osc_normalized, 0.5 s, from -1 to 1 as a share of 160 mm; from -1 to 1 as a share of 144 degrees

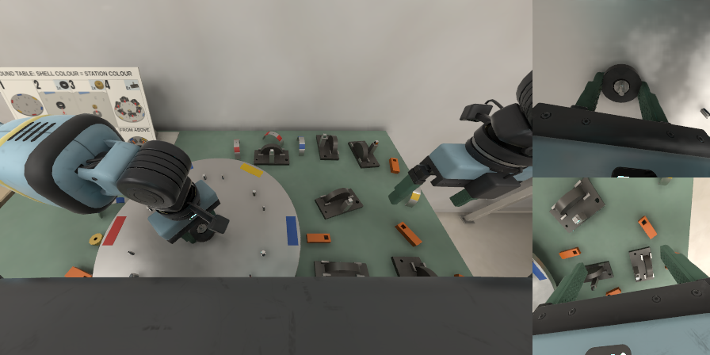R 353 -310 1005, 0 0 -100, -4 -100 0, 110. L 332 148 902, 0 1 -100, -74 68 0, 51. Base. Head 0 54. Camera 185 0 1305, 59 0 -81, 0 -100 0

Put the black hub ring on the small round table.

[0.000, 0.000, 0.000, 0.000, 0.000, 0.000, -1.00, -0.001, 0.000, 0.016, 0.000, 0.000, 0.000, -0.27, 0.000, 0.000, 0.000, 0.000, 0.000]
